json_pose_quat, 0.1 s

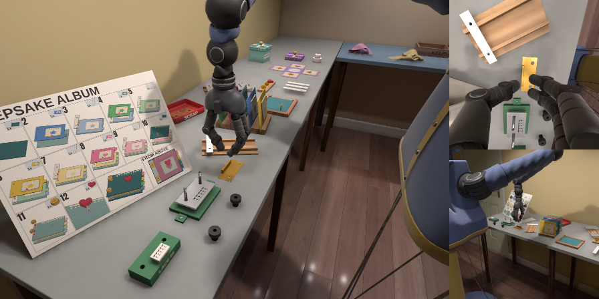R 589 -78 81, -6 0 -100, -100 -1 6, 16, tips 0 -20 176, 15 18 178, -15 18 178. Base. Camera 303 552 509, 36 -77 -54, -90 -43 1
{"arm": {"position": [0.589, -0.078, 0.081], "rotation": [0.021, 0.709, -0.705, -0.019], "gripper": 0.016, "thumb": [0.000, -0.020, 0.176], "index": [0.015, 0.018, 0.178], "middle": [-0.015, 0.018, 0.178]}, "base": [0.000, 0.000, 0.000]}

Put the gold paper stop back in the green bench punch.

{"arm": {"position": [0.589, -0.078, 0.076], "gripper": 0.015, "thumb": [0.000, -0.019, 0.176]}}
